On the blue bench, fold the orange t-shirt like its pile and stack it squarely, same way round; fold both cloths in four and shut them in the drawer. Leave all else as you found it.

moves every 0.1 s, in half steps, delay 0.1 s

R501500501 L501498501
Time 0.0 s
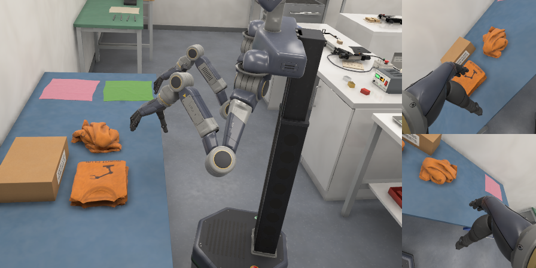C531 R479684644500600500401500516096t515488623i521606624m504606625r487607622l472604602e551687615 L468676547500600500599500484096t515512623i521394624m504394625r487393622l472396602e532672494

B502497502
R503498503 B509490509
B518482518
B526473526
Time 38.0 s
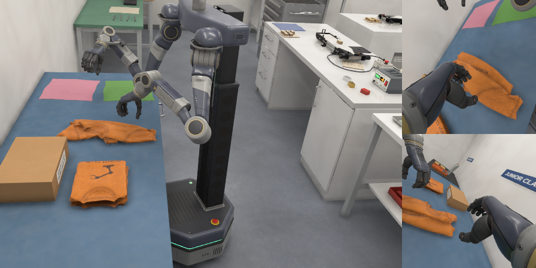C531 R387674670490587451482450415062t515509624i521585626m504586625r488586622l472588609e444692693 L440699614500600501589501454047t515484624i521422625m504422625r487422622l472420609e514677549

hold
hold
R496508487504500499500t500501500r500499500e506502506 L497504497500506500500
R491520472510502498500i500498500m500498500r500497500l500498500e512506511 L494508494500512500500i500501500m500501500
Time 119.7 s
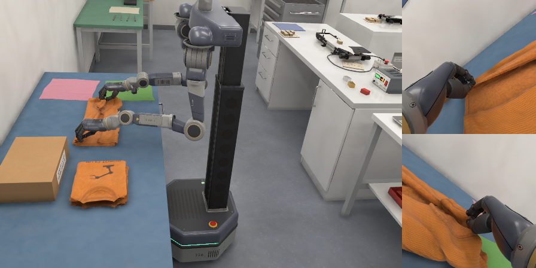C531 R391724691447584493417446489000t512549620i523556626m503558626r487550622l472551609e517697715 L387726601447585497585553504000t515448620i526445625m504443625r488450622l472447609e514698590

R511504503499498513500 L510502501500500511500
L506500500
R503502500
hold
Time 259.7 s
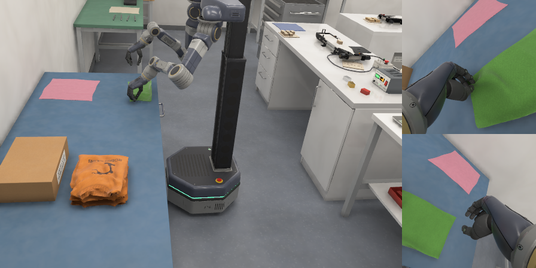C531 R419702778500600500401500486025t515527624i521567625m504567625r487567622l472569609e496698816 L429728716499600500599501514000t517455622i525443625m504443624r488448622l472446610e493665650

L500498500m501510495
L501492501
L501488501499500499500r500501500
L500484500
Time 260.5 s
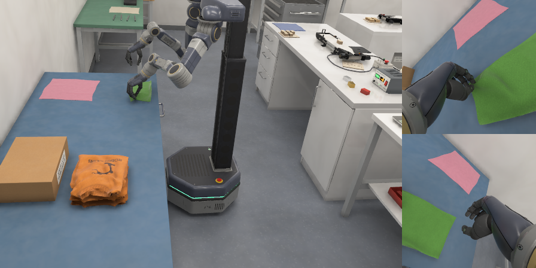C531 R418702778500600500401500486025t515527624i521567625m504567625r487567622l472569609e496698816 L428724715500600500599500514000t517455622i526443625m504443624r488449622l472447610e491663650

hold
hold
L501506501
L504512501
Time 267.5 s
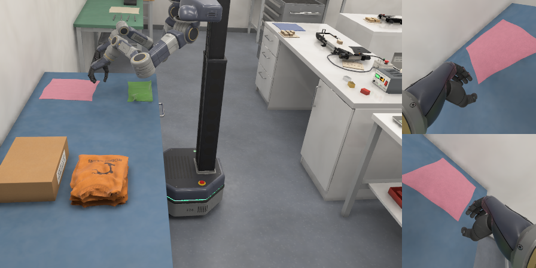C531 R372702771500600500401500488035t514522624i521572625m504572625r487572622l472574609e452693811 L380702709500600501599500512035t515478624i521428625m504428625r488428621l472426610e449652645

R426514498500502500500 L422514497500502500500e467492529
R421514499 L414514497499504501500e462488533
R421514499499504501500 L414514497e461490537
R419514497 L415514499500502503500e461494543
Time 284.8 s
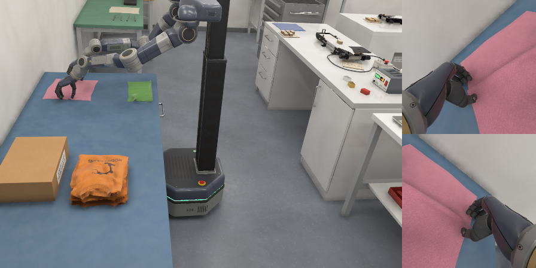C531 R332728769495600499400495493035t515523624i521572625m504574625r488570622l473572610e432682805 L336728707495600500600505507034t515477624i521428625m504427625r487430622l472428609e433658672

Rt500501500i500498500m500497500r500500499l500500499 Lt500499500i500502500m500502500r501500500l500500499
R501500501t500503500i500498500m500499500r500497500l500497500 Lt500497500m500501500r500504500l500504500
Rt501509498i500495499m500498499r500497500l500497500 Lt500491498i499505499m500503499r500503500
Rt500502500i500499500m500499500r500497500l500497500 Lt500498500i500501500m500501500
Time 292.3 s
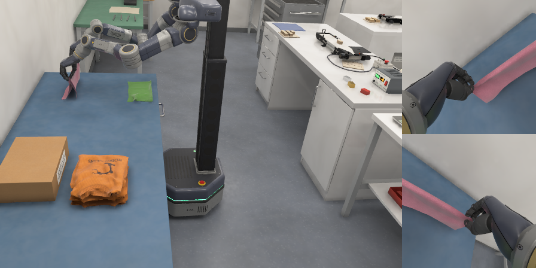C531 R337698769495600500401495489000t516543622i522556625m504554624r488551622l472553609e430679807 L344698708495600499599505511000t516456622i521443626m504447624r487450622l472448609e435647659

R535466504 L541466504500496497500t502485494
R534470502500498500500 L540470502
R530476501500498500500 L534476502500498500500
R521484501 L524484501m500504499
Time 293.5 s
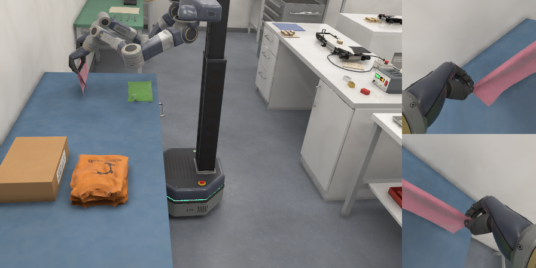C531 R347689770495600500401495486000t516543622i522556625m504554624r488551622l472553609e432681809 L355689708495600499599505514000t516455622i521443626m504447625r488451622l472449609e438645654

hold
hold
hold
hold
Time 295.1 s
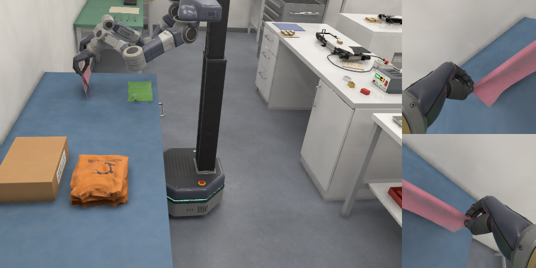C531 R353694770492600499401492486000t516543622i522556625m504554624r488551622l472553609e439686810 L361694709492600499599508514000t516455622i521443626m504447625r488451622l472449609e441649651

R538524506500500506500 L540524505499500507500
R538524506499500507500 L538526506
R537526505499500507500 L537526505499500504500
R537526505499500504500 L538526504499500507500e521518490
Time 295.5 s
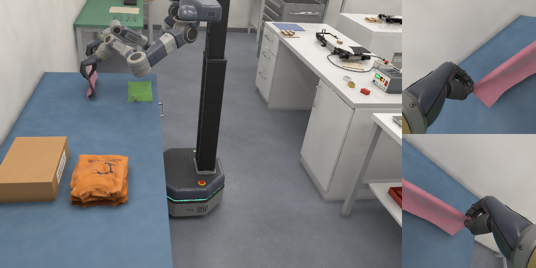C531 R361699771487599498402486486000t516543622i522556625m504554624r488551622l472553609e451693810 L369699710487599498598513513000t516455622i521443626m504447625r488451622l472449609e446654649

R538526506499500504500 L540526505499500507500
R537526505500500506500 L538526506499500504500
R537526505500500506500 L537528505499500504500
R537526505500500506500 L537528505499500507500
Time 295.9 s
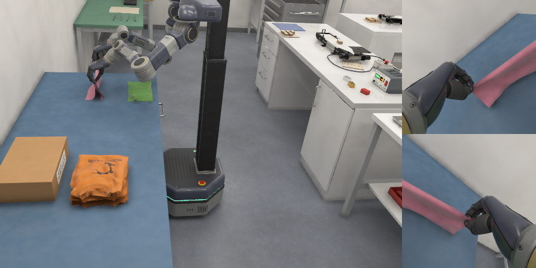C531 R369705773483598497403482486000t516543622i522556625m504554624r488551622l472553609e464697809 L377705711483598497598518513000t516455622i521443626m504447625r488451622l472449609e451659647

R537528505499500507500 L537528505499500507500
R537528505499500507500 L537528505500498506500e523520497
R537528505500500506500 L537528505500500506500
R537528505499500507500 L537528505499500507500
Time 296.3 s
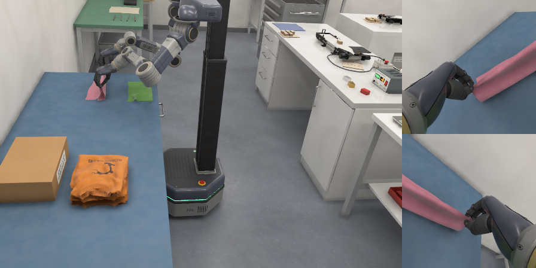C531 R376712774478597497404478486000t516543622i522556625m504554624r488551622l472553609e480699805 L385712712477597497596523513000t516455622i521443626m504447625r488451622l472449609e457665646

R537530505499500507500 L537528505499500507500
R535530506499500507500 L535528506499500507500
R535528506499500507500 L534528505499500507500e520516500
R535530506500500508500 L537530505499500507500e518514501
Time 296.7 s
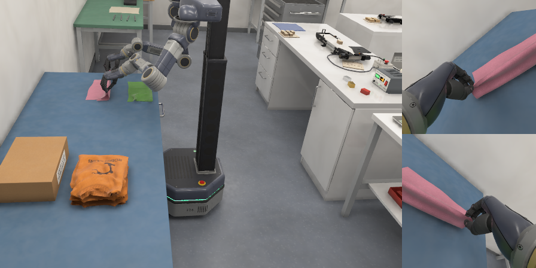C531 R384718775472596496405472486000t516543622i522556625m504554624r488551622l472553609e496698799 L393718713472596496595528513000t515455622i521443626m504447625r488451622l472449609e463669646

R537530505499500510500 L537530505499500507500
R537528505497500509500 L535526506499500507500
R534524505499500504500 L534522505497500506500
R530520507 L531520505
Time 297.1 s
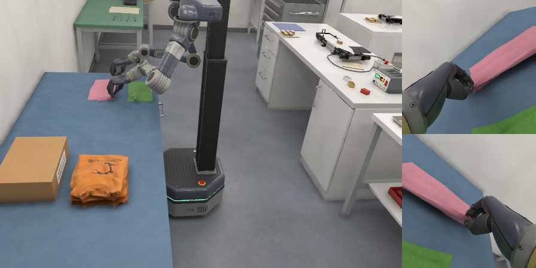C531 R391724776467594495407467486000t516543622i522556625m504554624r488551622l472553609e509694794 L400724714467594495593534513000t515455622i521443626m504446625r488451622l472449609e468673647

R523514505 L523516505500500500500
R517510503 L516510504
L510504501
hold
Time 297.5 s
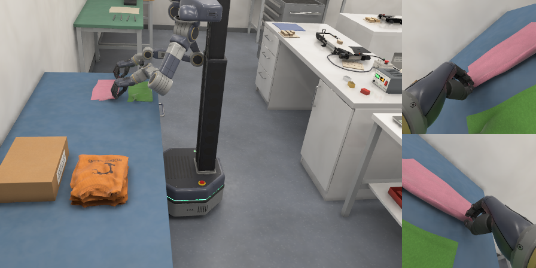C531 R395727776467594495407467486000t516543622i522556625m504554624r488551622l472553609e513692793 L404727715467594495593534513000t515455622i521443626m504446625r488451622l472449609e469674647

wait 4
L500500500
hold
L501500501
hold
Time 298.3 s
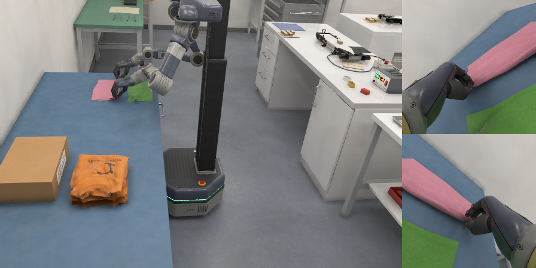C531 R395727776467594495407467486000t516543622i522556625m504554624r488551622l472553609e513692793 L404727715467594495593534513000t515455622i521443626m504446625r488451622l472449609e469674647

hold
R504500501500500503500
R506498503t501509496i499493497m501499500r500502500l500502500 L504498501t501491496i500510496m500502498r500497500l500497500
R506498503t500499500i499499499m500503501r500506500l500506500 L507498501501500501500t500502500i500503498m500497500r500493500l501494500
R506498503500502500500t499490502i499504500m500506501r500508500l500509500 Lt499510502i500499500m500495501r500492500l500493500
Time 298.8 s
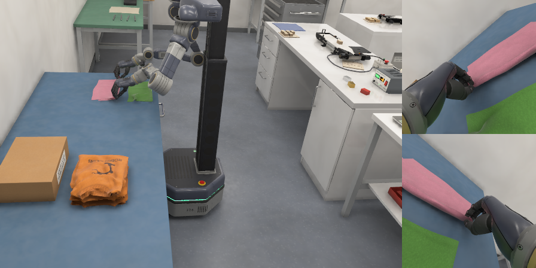C531 R395727776466594495407466486000t516543622i522556625m504555624r488553622l472555609e514692793 L404727715466594496593534513000t516455622i521442626m504446624r488448622l472446609e469674647

R507500501t499487502i499506500m500508501r500509500l500508500 L504498501t499514502i500495500m500491501r500489500l500492500
Rt500488502i500506501l500506500 L506498500t500513502i500496500m500495500r500493500l500493500
R504500501t500492501i500506501m500505501r500506500l500506500 L506498500499500501500t500509501i500494500m500494500r500492500l500492500
R506498503t500497500 L504498501l500493500
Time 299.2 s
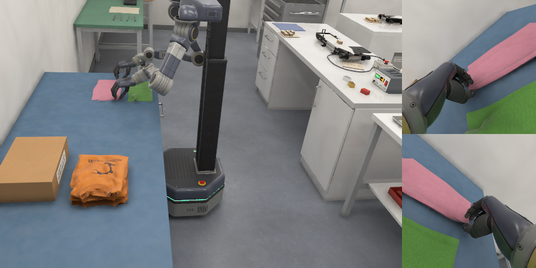C531 R396727777466594495407466487018t515530624i521563625m504563625r488563622l472565609e515691792 L405727715466594495593534513016t515470624i521438625m504438625r488438622l472437609e470674646

R504498501499500501500i500502500 Lt500502500r500497500l500496500
hold
hold
hold
R501486501501498499500t500499501i500501500m500501500r500501500 L501486499501504499500t500501500i500499500m500499500r500499500l500499500
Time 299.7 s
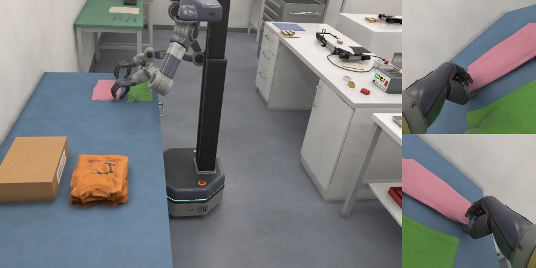C531 R397727777466594495407465487021t515529624i521565626m504565626r488565622l472568609e515691793 L405727715466594495593535513021t515471624i521436626m504435625r487435622l472433609e470674647

R500470503501494496500t500497501i500503500m500503500r500503500l501503500 L500472497501508496500t500503500i500497500m500497500r500497500l500497500
R496458504501488493500t500497500 L497458497500512494500e487466476
R492454503503482491500t500497500i500503500m500503500r500503500 L496452496500516492500i500497500m500497500l500497500e484454471
R490464502504476493500l500501500 L491464497500522492500r500499500e487448468
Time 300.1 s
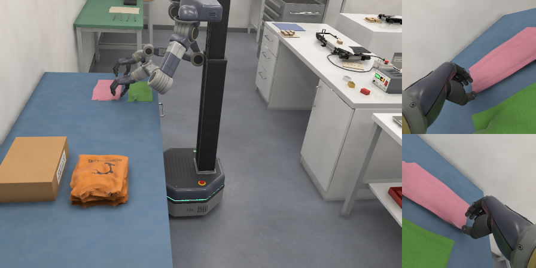C531 R396720777470595494407469480026t515527625i521567626m504567626r488568622l473570609e510694796 L405720715469595498595531506026t515474624i521433626m504433625r487432622l472430609e468667641

R487480499504472493500l500501500 L487480499498528493500t500501500r500499500
R483488497503470494500 L484488499498532493500r500499500l500499500
R480490498503468494500t500499500i500501500m500501500r500501500l500501500 L479490499498532493500t500502500i500499500m500499500r500499500l500499500
R477492495503468494500 L476492499497530494500t500501500r500499500
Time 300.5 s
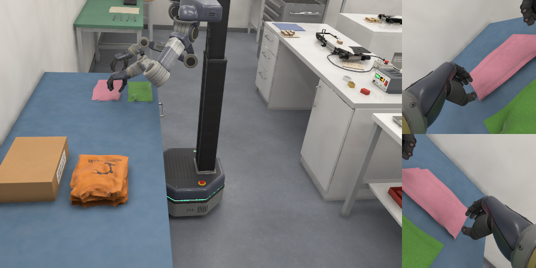C531 R393716776476597491412474460029t515525625i521569626m504569626r488569622l473571609e498698799 L401716714475597503596525485028t515475624i521432626m504432625r487431622l472429609e464653635

R474492495503470494500i500501500m500501500r500501500l500501500 L475492500497530494500t500501500i500499500m500499500r500499500l500499500
R473494496504470493500l500501500 L472494501498532493500t500501500e463422495
R472494495506468494500t501499500i500501500m500501500r500501500l500502500 L470494502500532494500i500499500m500499500r500499500l500499500e456416505
R470496493504468496500l500501500 L470494502500532494500e456420514
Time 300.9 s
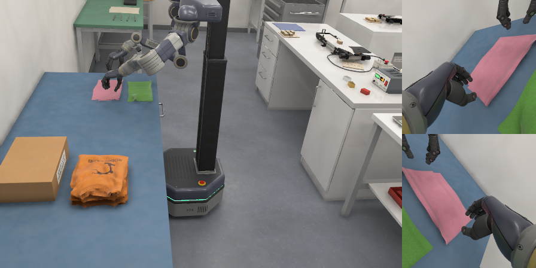C531 R387714775483598489424480439030t514525625i521570626m504570626r488570622l473572609e482700802 L395715714481598507590520462030t515476624i521431626m504430625r487430622l472428609e456637634

R472496492503470494500t500498500i500501500m500501500r500501500l500501500 L470496502498532493500t500501500i500499500m500499500r500499500l500499500e454420522
R473496493503470494500e458500509 L470496502497530494500e448416536
R474498495503468494500i500501500m500501500r500501500l500501500e431488520 L472496503497530494500t500501500i500499500m500499500r500499500l500499500
R474498495504468496500 L473498502497532494500
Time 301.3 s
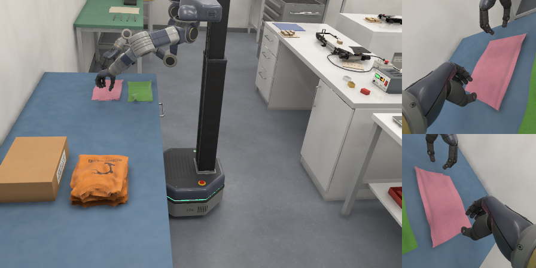C531 R380714773490599488440485421033t515523625i521571626m504571626r487571622l473573609e466698806 L388714715488599509579515441032t515477624i521430626m504429625r487429622l472427609e445618642

R476500496506470497500 L473500502497532497500
R477504492504468499500 L475502503496530499500
R477508492504468499500 L476506502497530497500t500501500l500499500
R477510492506470500500 L475508503497532497500
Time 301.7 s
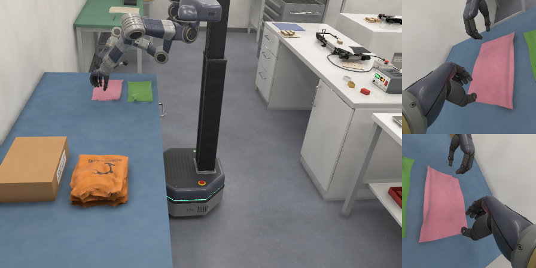C531 R375715772495599490461489408034t515523625i521571626m504571626r487572622l473574609e453694809 L382715715493599508563511423033t515477624i521429626m504429625r487428622l472427609e436608655

R477510492506470500500 L475512503494532497500e470506546
R480514492504468499500 L475514503494532497500e475526532
R480514492504470499500t500499500i500501500m500501500r500501500l500501500 L477516503496530496500i500499500m500499500r500499500e476536527
R480514492504472499500 L479516502496528499500e479534527
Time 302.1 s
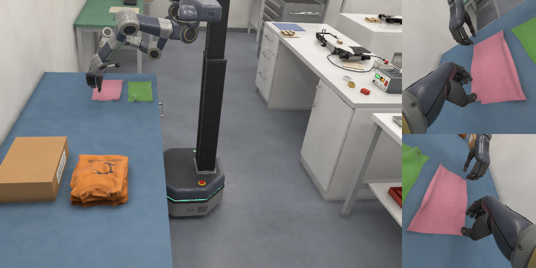C531 R369718770498600493484493401034t515523625i521571626m504571626r487572622l473574609e442688810 L376718716497600506542507409034t514478624i521429626m504429625r487428622l472426609e430612663

R481514493504474499500 L482516502496526499500e482538524
R489510495503482500500 L486510503497518497500e486536517
R494506497501488501500 L492506500499512499500
R499502499501494501500
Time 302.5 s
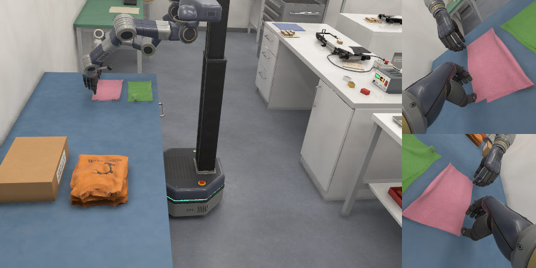C531 R366721769500600496501496400036t515522625i521572626m504572626r487573622l473574609e435683810 L372721716500600504526504404035t514478624i521428626m504428626r487427622l472426609e427618666

L501500501
hold
hold
R503504500 L501502501
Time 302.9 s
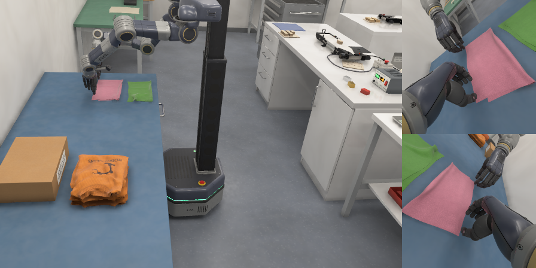C531 R365721768500600497503497400036t515522625i521572626m504572626r487573622l473574609e435683810 L372721716500600504525504403035t514478624i521428626m504428626r487427622l472426609e427618667

R504510499 L501508501e499518499
R507514498 L503514503e501522496
R508518500 L503518503499500501500e499526499
R510522498 L501520504e499528499
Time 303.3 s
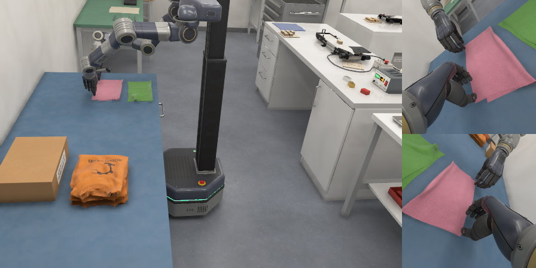C531 R366724768500600497503497400036t515522625i521572626m504572626r487573622l473574609e436684809 L372724717499600503524503403035t514478624i521428626m504428626r487427622l472426609e427622666

R510522498 L501518504e500530500
R507516498 L503514503
R506510500 L503510503
hold
